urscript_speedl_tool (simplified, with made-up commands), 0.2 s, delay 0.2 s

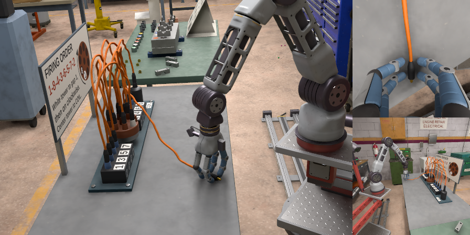R 52 757 1152, -2 100 2, 68 0 73, 24, tips 18 -20 147, 18 20 146, -18 20 146, -18 -20 147. Base. Camera 773, -3 43 90, 100 8 0

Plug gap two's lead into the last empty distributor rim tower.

speedl(in_tool([0.000, 0.000, 0.000, 0.00, 0.00, 0.00]), a=5)
rq_move(216)
set_thumb([0.000, 0.022, 0.001])
set_index([0.000, -0.019, -0.002])
set_middle([0.000, -0.019, -0.001])
set_ring([0.000, 0.026, -0.001])
set_base([0.000, 0.000, 0.00])
